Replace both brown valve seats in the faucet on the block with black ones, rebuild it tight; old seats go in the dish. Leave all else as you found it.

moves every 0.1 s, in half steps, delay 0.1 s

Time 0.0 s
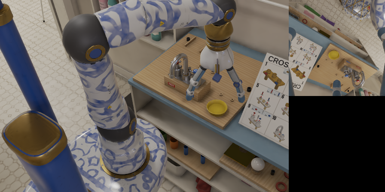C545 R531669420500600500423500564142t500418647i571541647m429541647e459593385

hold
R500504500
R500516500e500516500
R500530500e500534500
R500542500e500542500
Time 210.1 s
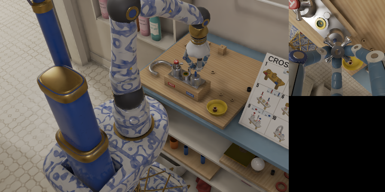C545 R531722506499599512589507455012t500483646i517511646m496502645e468620471

R573552520
R581570517t500512495
R580578518m512495493
R575582517
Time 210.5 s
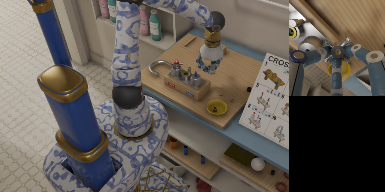C545 R547734510498599512589507455011t500483646i516511646m496502645e481631499

R565580516e572562555
R543570510
R520558505i485489491m512494492
R506542500
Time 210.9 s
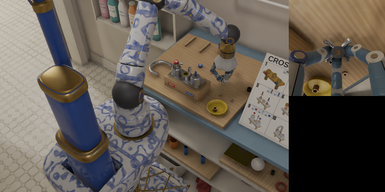C545 R559751513498599512589507455011t500483646i516511646m496502645e494643508

R500526500
R499510501
R500502500t500509495i488490493m509496494
Rt500507496i490491494m507497496
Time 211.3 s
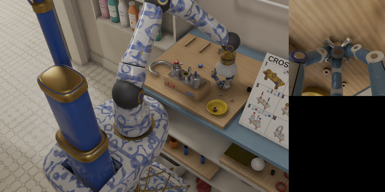C545 R559756513499599512589507455011t500483646i516511646m496502645e495644508

hold
Rt500506497i492494496m505498497
Rt500502499i497498499m502499499
Rt500500501i500501500m500501500
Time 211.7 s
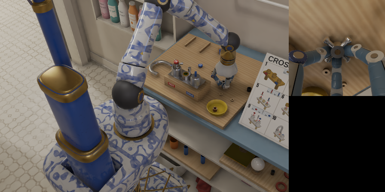C545 R559756513499599512589506455013t500482646i517511646m495502645e495644508

Rt500499500i501501500m499501500
Rt500499500i501501500m498501500
Rt500498499i502501499
Rt500494500i505502500m494504500
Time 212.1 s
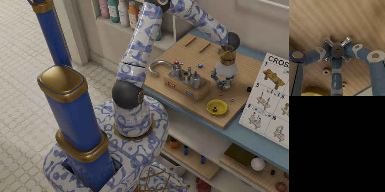C545 R559756513499599512589506455017t500480646i519512646m493503645e495644508

Rt500488500i510505500m483510501
Rt500486500i512506500m479512501
Rt500491500i508504500m483510501
Rt500497500i503501500
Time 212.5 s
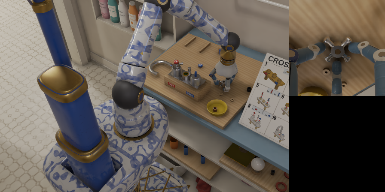C545 R559756513499599512589506455048t500466646i529518646m475514646e495644508

Rm495503500
R500496500m496502500
R500476500m496502501
R499448499499498499500m499501500
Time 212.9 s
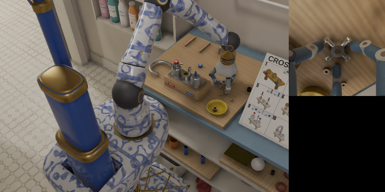C545 R559754513499599512589506455053t500466646i530517646m470517646e494643508

R490418499499494499500
R479398499499488499500m501500500e447454469
R456396494494478497500
R432406490491470497500
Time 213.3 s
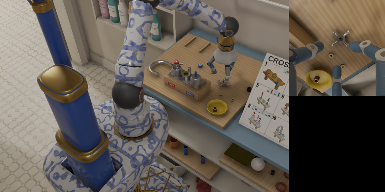C545 R554733513501599510593503464053t500466646i530517646m470517646e482632500

R408426486490462499500
R396452484487458499500
R405488486489460500500
R425520489490466502500
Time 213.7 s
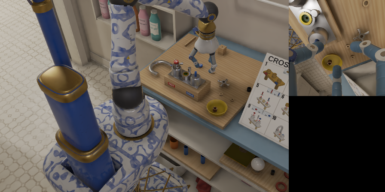C545 R534723509501600504600499492052t500466646i530517646m471517646e468621479

R456548494493478502500
R480562498496488501500
R496556499
R500538500
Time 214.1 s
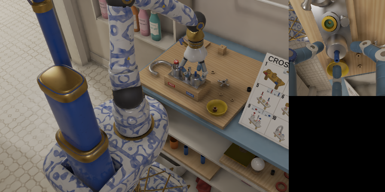C545 R528735508500600500600500504052t500466646i530517646m471517646e468623484

R499518499
R500504500
R500500500
hold
Rt500502500i498499500m502498500
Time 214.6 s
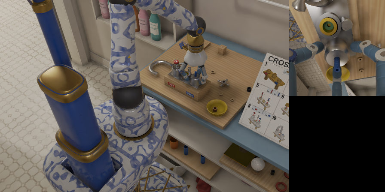C545 R528737508500600500600500504052t500466646i530517646m471517646e468623486

Rt500504500i496498500m504497500
Ri496498500
Rt500504500i496498500m504498500
Rt500504500i497498500m504498500
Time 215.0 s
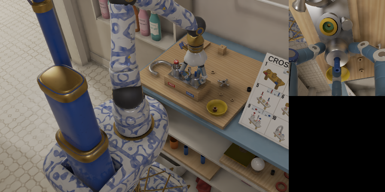C545 R528737508500600500600500504043t500471646i526515646m475515647e468623486

Ri496497500m504498500
Rt500502500i497498499m503498499
R501500501499500501500t500506497i491494496m509494496
R501496501t500512496i485491494m515491493
R500480500t500513495i484491493m516491492
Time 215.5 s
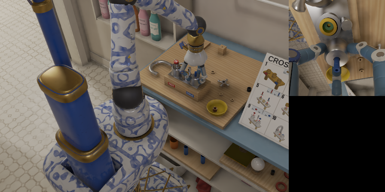C545 R528737508499600500600501504040t500472646i524514646m476513646e468623486

R499458499m516491493
R500436500e488482446
R501424501e493482432
R501432501e502488438
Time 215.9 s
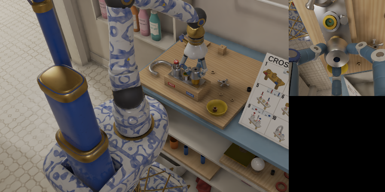C545 R528724508500600500600500504039t500472646i524514646m476513646e467620474

R509450505e501496473
R530482521
R552514539
R572544552
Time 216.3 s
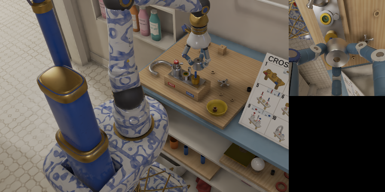C545 R534719513499600499600501503039t500472646i524514646m476513646e467623484

R583560555
R587568556
R585570556
R580574555503500497500
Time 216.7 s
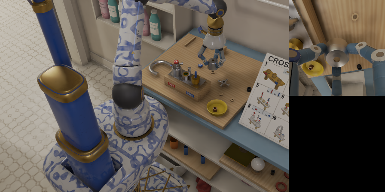C545 R552734525498600499600502503039t500472646i524514646m476513646e481638507

R576574551
R557568538e550564540
R534558525
R516542512
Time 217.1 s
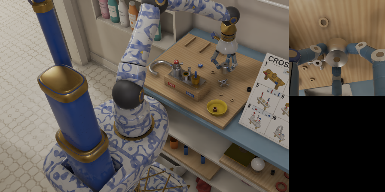C545 R565749534499600499600501503039t500472646i524514646m476513646e494652517

R504528504
R501514499
hold
hold
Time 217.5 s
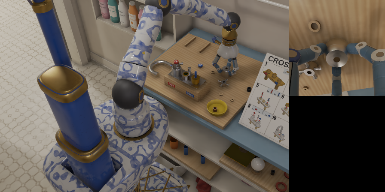C545 R566753534500600500600500503039t500472646i524514646m476513646e495654518

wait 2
Rt500506498i493495497m508496497
Rt500501500i499500500m501500500
Rt500499500i501501500m499500500
Rt500498500i501501500m499500500
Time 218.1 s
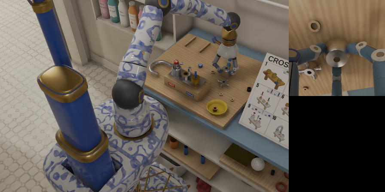C545 R566753534500600500600500503041t500471646i525515646m475514646e495654518

Rt500498500i501501500m498501500
Rt500498500i502501500
hold
Rt500499500i502501500m498501500
Rt500499500i502501500m498501500
Rt500499500m498501500
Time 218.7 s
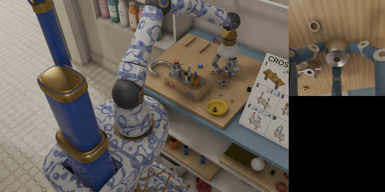C545 R566753534500600500600500503048t500468646i528516646m472516646e495654518

R500486500t500499500m499501500
R500462500
R494450497500512500500
R490452493500532500500
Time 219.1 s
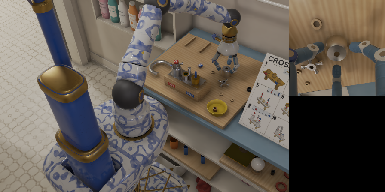C545 R565746534500600500600500500050t500467646i529517646m471516646e493650516

R477456486500556500500
R463454475500578500500e450474500
R451454467499588501500e442474500
R447456463499592501500e438474496
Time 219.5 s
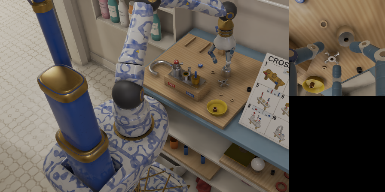C545 R558736529500600500586500448050t500467646i529517646m471517646e483645515

R445460461499594501500e436476494
R443462462499594501500e436480494
R443466462499592501500e435486496
R444470460499592501500e435494498
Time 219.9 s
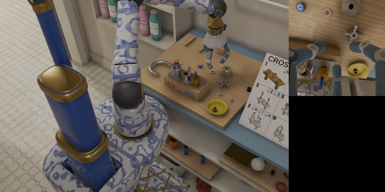C545 R546727520500600501530501405050t500467646i529517646m471517646e468639513

R444476460499592501500e436502503
R444482463499592501500e438512513
R446494464497592503500
R451506467497590503500
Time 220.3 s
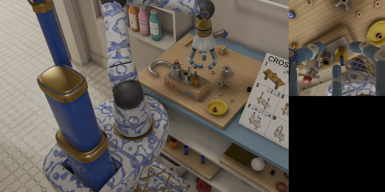C545 R533724512500600501461501408050t500467646i529517646m471517646e454641515

R464526474499578501500
R478550485499556501500
R490558493499532501500
R497548497
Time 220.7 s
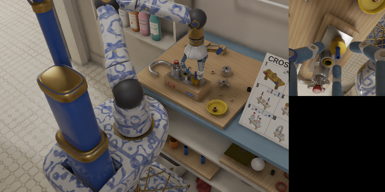C545 R528733508499600500425500434050t500467646i529517646m471517646e450648521

R501530499499502499500
R500512500
R500502500500500500500
hold
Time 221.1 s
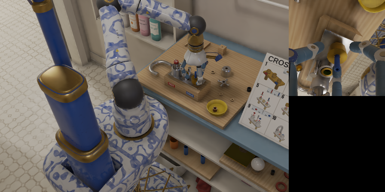C545 R528737508499600500424499435050t500467646i529517646m471517646e451649522

hold
Rt500505500i496498500m504498500
hold
Rt500505500i496498500m504498500
Rt500505500i496497500m504497500
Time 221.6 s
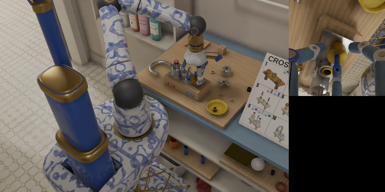C545 R528737508499600500424499435043t500471646i526515646m474515646e451649522

Rt500505500i496497500m504497500
Rt500505500i496497500m504497500
Rt500505500i496498500m504498500
Rt500499500i499499500m500501500
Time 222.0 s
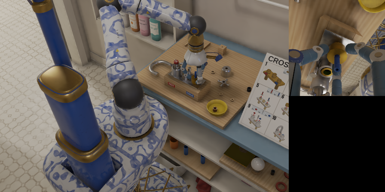C545 R528737508499600500424499435033t500476647i522512647m478513647e451649522

Rt500511495i486492493m514492493
Rt500522488i473484483m527484483
Rt500530482i465480473m536479473
Rt500529484i466480475
R500498500500488500500t500528484m535481475
